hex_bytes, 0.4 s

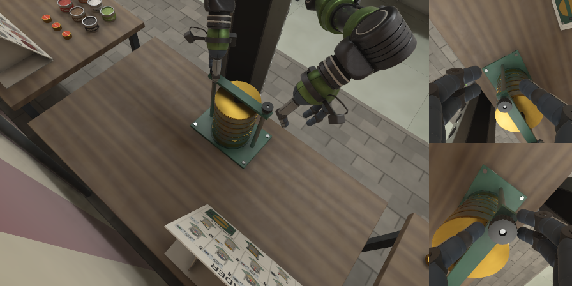R 35 599 549, 0 100 0, 1 0 100, 37, tips 0 -27 145, 12 27 146, -12 26 147. L 223 519 337, -1 100 1, -97 0 -26, 43, tips 0 30 145, 12 -30 146, -12 -30 147. Base. Camera 851, 5 89 46, 100 -6 0

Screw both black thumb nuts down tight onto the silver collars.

7FC8008097F6809639CD88008458008007BE7FF8007AD8008108007F77F98097C7A94800800800800800800800800800800800800
